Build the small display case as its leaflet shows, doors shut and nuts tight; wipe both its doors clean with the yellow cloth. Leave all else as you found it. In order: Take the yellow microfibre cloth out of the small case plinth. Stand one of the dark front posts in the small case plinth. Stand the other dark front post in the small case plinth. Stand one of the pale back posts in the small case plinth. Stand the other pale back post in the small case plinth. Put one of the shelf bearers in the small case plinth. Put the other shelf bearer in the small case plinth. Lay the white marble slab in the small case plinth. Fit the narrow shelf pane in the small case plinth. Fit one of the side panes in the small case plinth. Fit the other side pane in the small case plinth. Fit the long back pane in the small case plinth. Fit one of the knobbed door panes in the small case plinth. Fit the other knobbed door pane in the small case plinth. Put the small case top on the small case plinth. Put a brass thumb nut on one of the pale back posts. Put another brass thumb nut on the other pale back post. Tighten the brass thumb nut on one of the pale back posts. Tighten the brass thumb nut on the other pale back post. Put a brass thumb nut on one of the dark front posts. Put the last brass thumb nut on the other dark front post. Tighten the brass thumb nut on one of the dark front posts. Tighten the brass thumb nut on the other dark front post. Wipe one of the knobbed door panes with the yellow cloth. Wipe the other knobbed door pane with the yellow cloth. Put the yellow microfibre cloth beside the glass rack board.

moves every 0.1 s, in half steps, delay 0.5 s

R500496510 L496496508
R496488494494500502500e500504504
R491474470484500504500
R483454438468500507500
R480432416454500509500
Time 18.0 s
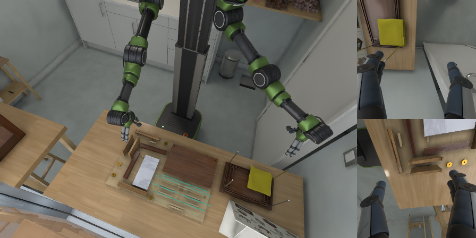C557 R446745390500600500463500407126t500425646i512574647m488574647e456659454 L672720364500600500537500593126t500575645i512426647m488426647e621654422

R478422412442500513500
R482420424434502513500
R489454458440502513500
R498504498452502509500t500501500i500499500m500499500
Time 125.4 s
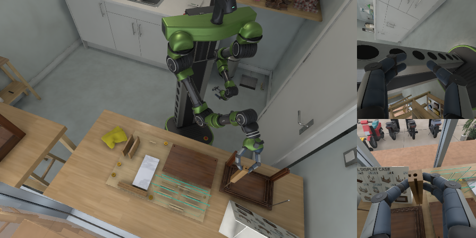C557 R591702319466548419407498537020t500481645i512518646m488518645e559740414 L603804526451550572545585472041t500530646i512471646m488471647e604742574

R496604500
R496604502
R496602502
R498602500
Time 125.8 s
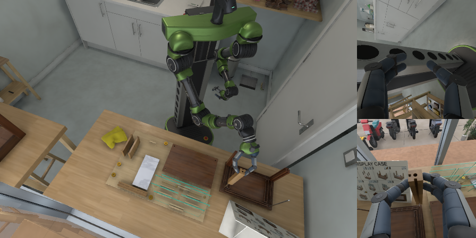C557 R591714319466548419407498537020t500481645i512518646m488518645e555746419 L603804526451550572545585472041t500530646i512471646m488471647e604742574

R498594500
R498582500
R498566500
R498540500
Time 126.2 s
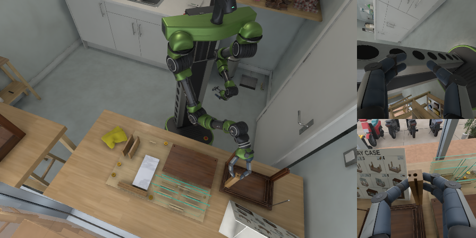C557 R591731319466548419407498537020t500481645i512517646m488518645e550753425 L603804526451550572545585472041t500530646i512471646m488471647e604742574

R498522500
hold
hold
hold
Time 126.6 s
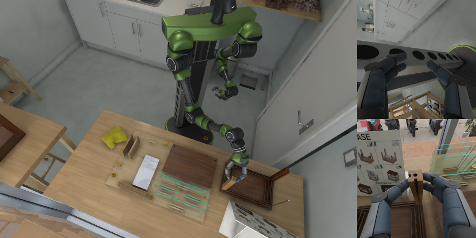C557 R591745319466547419407498537020t500481645i512518646m488518645e545757431 L603804526451550572545585472041t500530646i512471646m488471647e604742573

hold
R498502498
R500504498
R500508498
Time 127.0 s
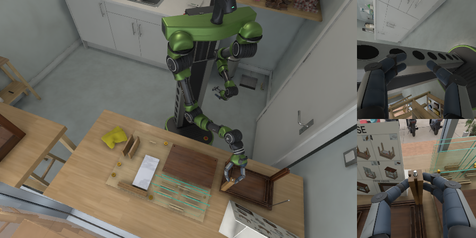C557 R591749319467547419407498537020t500481645i512517646m488518645e544759432 L603804526451550572545585472041t500530646i512471646m488471647e604742573

R500512498
R498514498
R498514498
R498514498
R500512498
hold
R500506498
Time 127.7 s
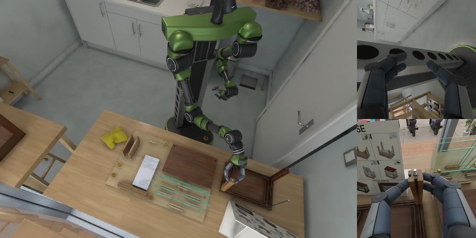C557 R591750319466547419407498537020t500481645i512518646m488518645e544759433 L603804526452550572545584472041t500530646i512471646m488471647e604742573

hold
hold
hold
R500500500
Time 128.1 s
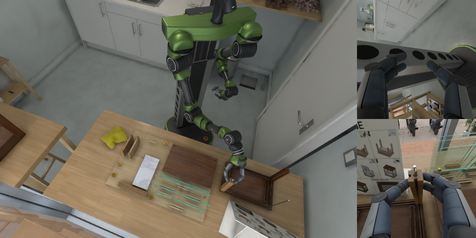C557 R591752319466547419407498537020t500481645i512518646m488518645e543759433 L603804526451550572545585472041t500530646i512471646m488471647e604742573

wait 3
Rt500517493i500483493m500485494
Rt500505499i500495499m500495499
Rt500499500i500501500m500501500
Rt500498500i500502500m500502500
Rt500497500i500503500m500503500
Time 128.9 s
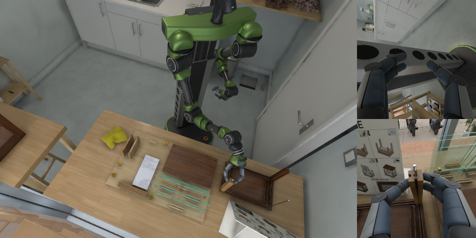C557 R591753319466547419407498537020t500481645i512518646m488518645e543759433 L603804526452550572545585472041t500530646i512471646m488471647e604742573

Rt500496500i500504500m500503500
Rt500495500i500506500m500505500
R498498502
Rt500497501i500503500m500503501
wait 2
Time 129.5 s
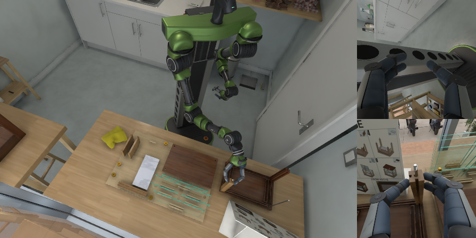C557 R591753319466547419407498537027t500478645i512521647m488522646e543759433 L603804526451550572545585472041t500530646i512471646m488471647e604742573

hold
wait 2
R502492512500500498500
R506486522
R511476540
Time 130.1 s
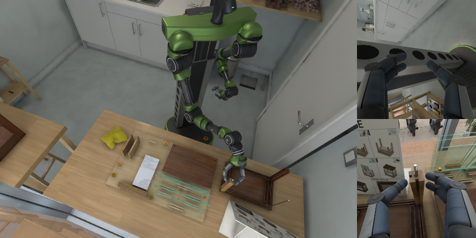C557 R591753319466547419407498537037t500473646i512526647m488526647e543759433 L603804526451550572545585472041t500530646i512471646m488471647e604742573

R515468548
R511452546498502498500
R501440530496506494500
R482428506496510488500
R458426481498516484500
R425436458504522480500
